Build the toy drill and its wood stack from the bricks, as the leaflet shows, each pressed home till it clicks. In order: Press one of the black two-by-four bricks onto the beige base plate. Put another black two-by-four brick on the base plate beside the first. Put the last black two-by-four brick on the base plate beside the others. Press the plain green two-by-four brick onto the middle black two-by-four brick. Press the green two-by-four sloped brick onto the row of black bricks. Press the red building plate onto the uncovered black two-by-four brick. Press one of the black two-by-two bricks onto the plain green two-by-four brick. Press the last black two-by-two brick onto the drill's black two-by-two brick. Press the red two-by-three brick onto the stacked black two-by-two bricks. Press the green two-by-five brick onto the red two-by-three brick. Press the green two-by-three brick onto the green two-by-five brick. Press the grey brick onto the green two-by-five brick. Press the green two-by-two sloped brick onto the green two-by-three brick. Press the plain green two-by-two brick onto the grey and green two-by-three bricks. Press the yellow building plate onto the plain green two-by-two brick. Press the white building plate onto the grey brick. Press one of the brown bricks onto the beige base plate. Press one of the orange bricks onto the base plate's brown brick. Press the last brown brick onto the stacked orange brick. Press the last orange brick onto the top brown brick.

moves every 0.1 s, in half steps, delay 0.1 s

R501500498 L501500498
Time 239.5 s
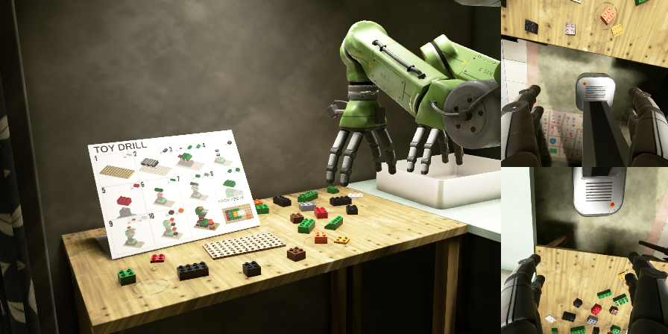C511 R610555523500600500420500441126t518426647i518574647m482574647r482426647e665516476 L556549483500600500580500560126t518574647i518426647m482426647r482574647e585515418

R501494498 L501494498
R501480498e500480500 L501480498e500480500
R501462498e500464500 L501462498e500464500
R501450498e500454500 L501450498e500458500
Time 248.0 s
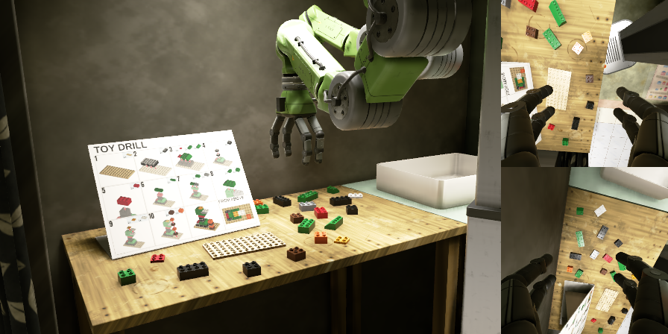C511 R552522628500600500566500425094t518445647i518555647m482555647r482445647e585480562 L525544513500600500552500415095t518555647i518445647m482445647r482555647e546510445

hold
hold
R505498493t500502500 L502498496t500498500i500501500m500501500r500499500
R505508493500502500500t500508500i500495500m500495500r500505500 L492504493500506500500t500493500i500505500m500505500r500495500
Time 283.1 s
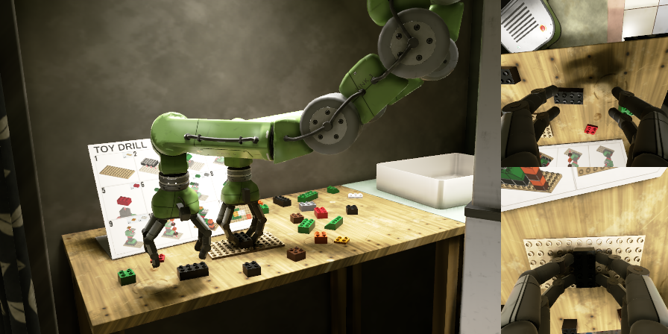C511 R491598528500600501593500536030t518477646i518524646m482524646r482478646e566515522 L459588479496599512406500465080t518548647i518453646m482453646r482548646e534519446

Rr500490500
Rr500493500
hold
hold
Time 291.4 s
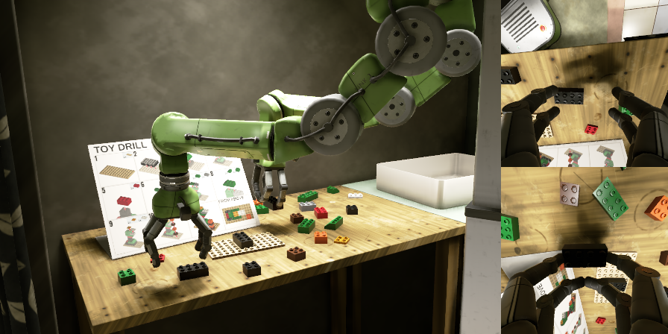C511 R506583555489599495540500408057t519465646i518538646m482506639r482494639e585519528 L459588479496599512406500465080t518548647i518453646m482453646r482548646e534519446

R430510423498502501500i501457485
R430512423498502501500i501457485
R433514423500502503500i501457485
R439516428500502503500i501457485
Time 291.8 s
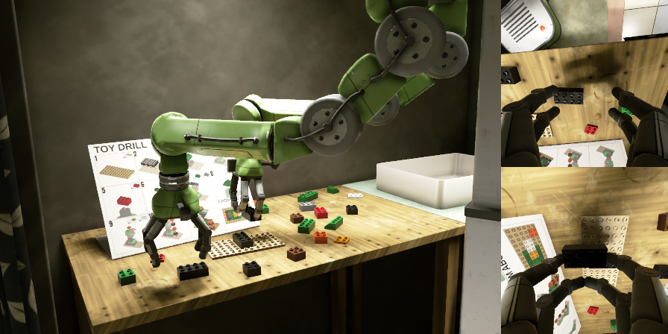C511 R491585538490599495538499408057t518465646i518538646m482506639r482494639e573517526 L459588479496599512406500465080t518548647i518453646m482453646r482548646e534519446

R448518436i501457485
R464526455i501457485
R481534474i501457485
R494530489i501457485
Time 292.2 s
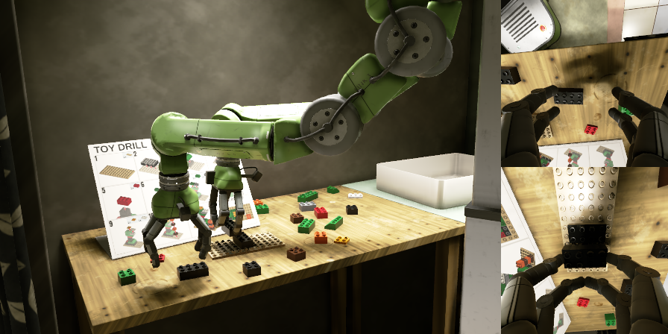C511 R480589524489599495537500407057t518465646i518538646m482506639r482494639e563514522 L459588478496599512406500465080t518548647i518453646m482453646r482548646e535519446

R499520498i501457485
Ri501457485
Ri501457485
Ri501457485
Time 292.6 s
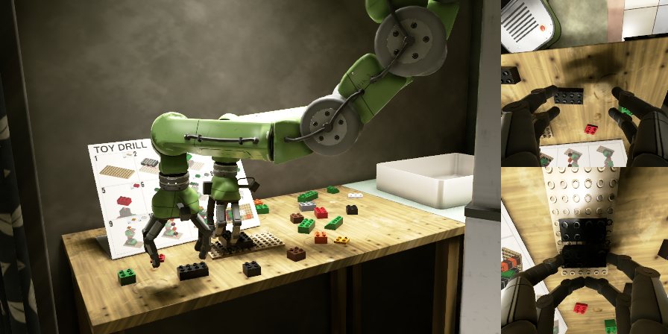C511 R478594523489599495537500407057t518465646i518538646m482506639r482494639e561514521 L459588479496599512406500465080t518548647i518453646m482453646r482548646e535519446

R503500500500502500500i501457485
Ri501457485
R503498500500500500500i501457485
Ri501457486
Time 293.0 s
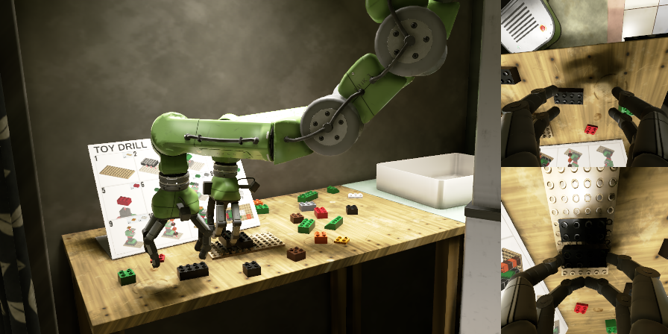C511 R478594523489599495537500407057t518465646i518538646m482506639r482494639e561514521 L459588479496599512406500465080t518548647i518453646m482453646r482548646e535519446

Ri501457486
Ri501457485
Ri501457485
Ri501457485
Ri501457485
Ri501457485
Ri501457485
Ri501457485
R504498502i501457485
Ri501457485
Ri501457485
R501498502i501457485
Ri501457485
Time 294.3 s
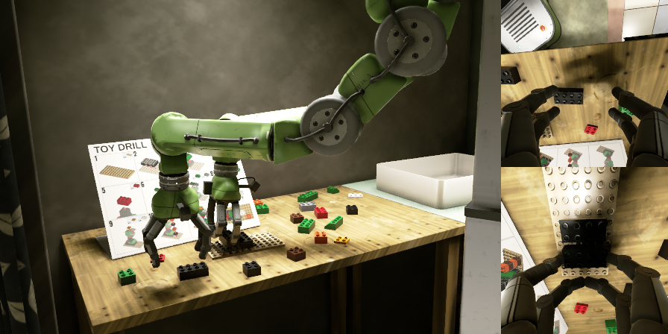C511 R479594523489599495537500407057t518465646i518538646m482506639r482494639e561514522 L459588479496599512406500465080t518548647i518453646m482453646r482548646e535519446

Ri501457485
Ri501457485
R506500501i501457485
R507502502i501457485
R508502504502500499500i501457485
R507502505i501457485
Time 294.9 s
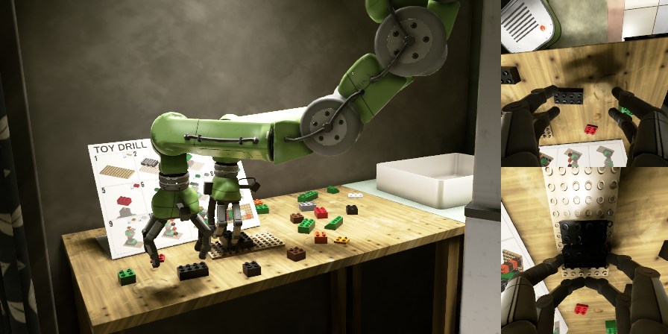C511 R479595523489599495537500407057t518465646i518538646m482506639r482494639e561515522 L459588479496599512406500465080t518548647i518453646m482453646r482548646e535519446

R505502503503500500500i501457485
R504502502i501457485
R503502500i501457485
R503502500i501457485
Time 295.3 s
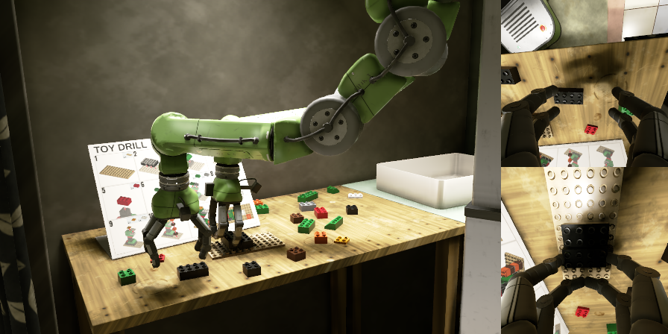C511 R480595524489599497537501407057t518465646i518538646m482506639r482494639e562515522 L459588479496599512406500465080t518548647i518453646m482453646r482548646e535519446

R503502500i501457485
R504502499i501457485
R504502499i501457485
R503504500i501457485
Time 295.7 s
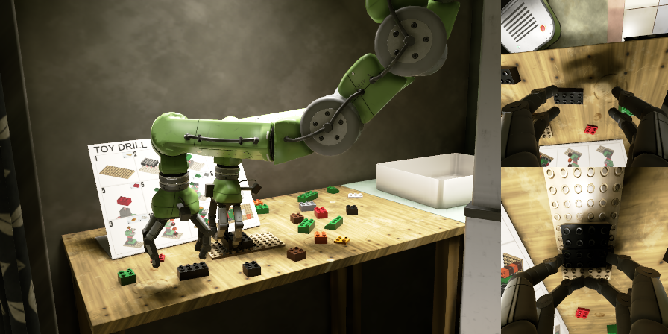C511 R480596524489599497537501407057t518465646i518538646m482506639r482494639e561515522 L459588479496599512406500465080t518548647i518453646m482453646r482548646e535519446

R503506500i501457485
R504510502i501457486
R506516501i501457486
R506522501i501457486
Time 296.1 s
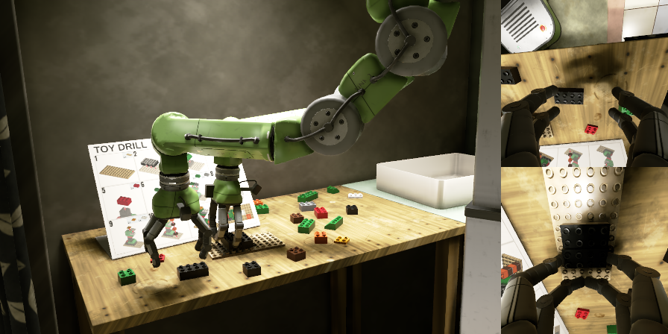C511 R480597524489599497537501407057t518465646i518538646m482506639r482494639e561515522 L459588479496599512406500465080t518548647i518453646m482453646r482548646e534519446

R506528501i501457486
R506532501
R504532499
R507532499
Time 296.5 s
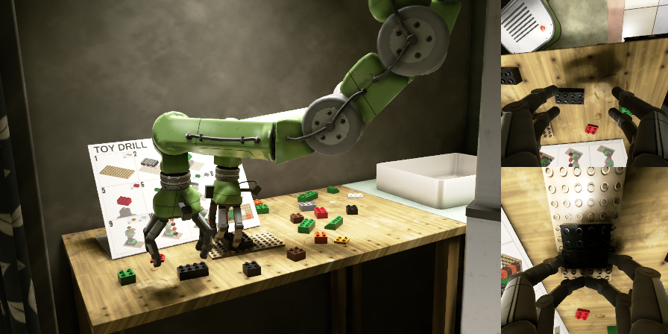C511 R479597524489599497537501407057t518466646i518538646m482506639r482494639e560514522 L459587478495599512406500465080t518548647i518453646m482453646r482548646e534519446

R511532501
R514532501
hold
R511526501
